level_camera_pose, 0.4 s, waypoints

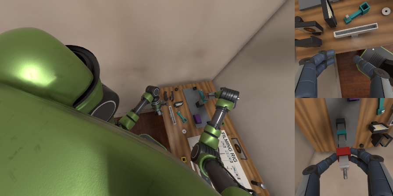R 482 724 375, -12 90 43, -98 -4 -19, 26, tips 0 -22 144, 12 21 146, -12 21 146. L 119 850 311, 40 91 11, -7 15 -99, 46, tips 0 32 145, 12 -30 146, -12 -30 146. Base. Camera 962, 0 90 43, 100 0 0
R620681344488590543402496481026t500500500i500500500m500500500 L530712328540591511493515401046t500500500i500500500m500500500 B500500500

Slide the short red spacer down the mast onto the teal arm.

R620697344489589543402497481011t500522492i500480493m500481493 L530713328540591511493515401045
